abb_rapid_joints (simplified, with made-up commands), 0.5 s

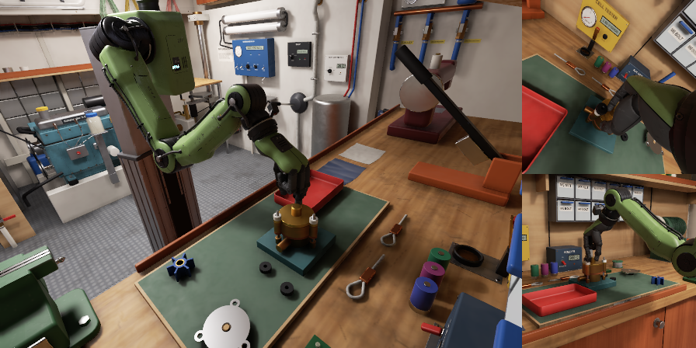R joints 29 10 100 -94 15, 602 -247 1030, 0 0 -100, 95 -30 0, 13, tips 15 27 124, 15 67 126, 7 43 74, -10 40 66. Torso joints 802. Camera 772 -700 1347, -41 77 -48, 90 44 -6
MoveAbsJ [29.5,10.5,99.8,-93.7,15.3], v10, fine, tool0;
g_MoveTo 13.0;
Set_thumb [14.9,27.0,124.4];
Set_index [15.1,66.7,125.5];
Set_middle [6.5,43.2,74.4];
Set_ring [-10.2,40.1,66.0];
Set_torso [802.0];

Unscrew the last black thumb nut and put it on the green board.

MoveAbsJ [31.0,9.0,96.8,-91.7,13.2], v40, fine, tool0;
g_MoveTo 11.4;
Set_thumb [15.3,27.4,124.6];
Set_index [15.5,63.9,125.2];
Set_middle [5.7,43.3,74.8];
Set_ring [-10.2,40.2,65.7];
